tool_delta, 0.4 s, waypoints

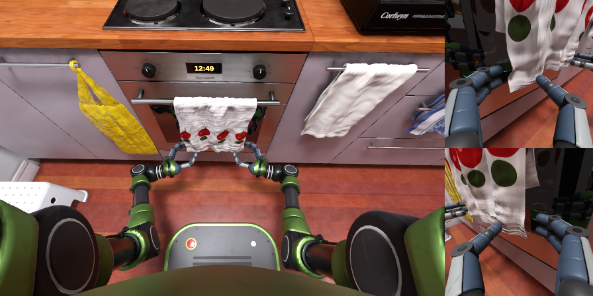R 89 784 440, -64 0 77, 77 0 64, 56, tips 0 -37 145, 12 36 146, -12 36 146. L -155 786 439, 65 0 76, 76 1 -65, 56, tips 0 37 145, 12 -36 147, -12 -36 146. Base. Head 0 60. Camera 1179, 0 87 50, 100 0 0

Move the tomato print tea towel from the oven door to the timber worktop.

R502495505500500500501t500500500i500500500m500501499 L499505506500499499501t500501500i500499500m500500500 E500500
